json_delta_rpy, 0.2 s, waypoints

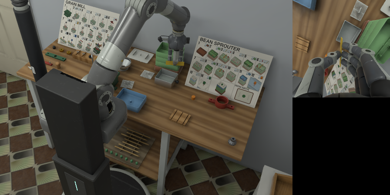R 641 -104 193, 0 0 -100, 91 42 0, 0, tips 0 -12 175, 30 10 178, 0 10 178, -30 9 178. Base. Camera -669 -621 1282, 63 33 -70, 48 -87 2

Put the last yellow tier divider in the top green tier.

{"arm": {"position": {"x": 63.4, "y": 43.9, "z": 22.4}, "rotation": {"roll": -0.6, "pitch": 1.2, "yaw": 33.8}, "thumb": {"thumb_x": 0.0, "thumb_y": 6.2, "thumb_z": -2.9}, "index": {"index_x": 0.0, "index_y": -3.5, "index_z": -1.2}, "middle": {"middle_x": 0.0, "middle_y": -3.2, "middle_z": -1.3}, "ring": {"ring_x": 0.0, "ring_y": -3.6, "ring_z": -1.2}}}
